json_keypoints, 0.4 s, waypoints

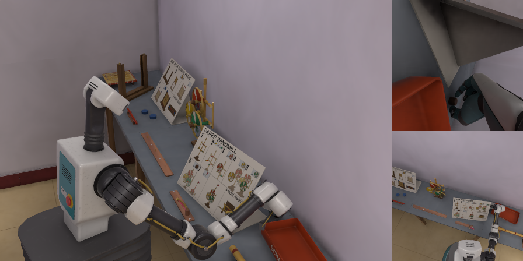R 671 -263 800, 63 1 -78, -2 100 0, 11, tips 15 28 124, 16 66 125, 6 43 73, -10 40 65, -21 39 59. Base. Camera -411 -1207 1917, 52 72 -47, 81 -58 1
{"arm": {"points": [595.9, -264.2, 893.2, 671.4, -278.3, 799.7, 670.9, -246.9, 799.8], "thumb": [15.1, 28.2, 123.6], "index": [15.7, 65.8, 124.8], "middle": [6.1, 43.2, 73.5], "ring": [-9.8, 40.1, 65.3], "little": [-21.3, 39.1, 58.9]}, "base": [0.0, 0.0, 0.000]}

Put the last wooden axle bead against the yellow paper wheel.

{"arm": {"points": [595.8, -264.1, 889.7, 671.9, -276.4, 796.8, 671.4, -249.2, 796.7], "thumb": [15.1, 31.1, 124.2], "index": [15.3, 61.8, 125.1], "middle": [6.1, 43.4, 74.0], "ring": [-9.8, 40.6, 65.8], "little": [-21.4, 39.1, 59.7]}, "base": [0.1, 0.2, 0.000]}
